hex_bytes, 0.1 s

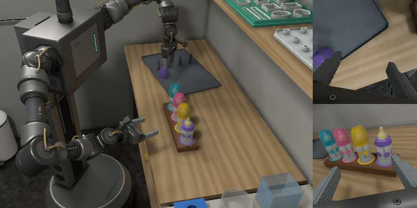R -28 889 1007, 79 20 58, 59 1 -80, 88. L 74 875 1524, 0 100 0, -46 0 -89, 78. Base. Camera 1855, 0 61 80, 100 -1 0

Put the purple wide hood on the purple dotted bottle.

80080080080080080033075C70384F8008008004B5800800800
